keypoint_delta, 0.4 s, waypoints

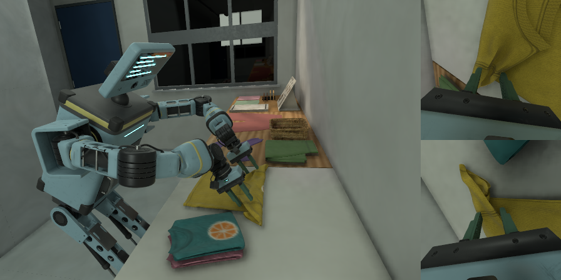R 86 520 844, 53 84 -12, -82 55 18, 40. L 152 521 1105, 53 84 -12, -82 55 18, 40. Base. Camera 556, -2 31 95, 100 7 0

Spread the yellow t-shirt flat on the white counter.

R522500495 L522500495 B500500500
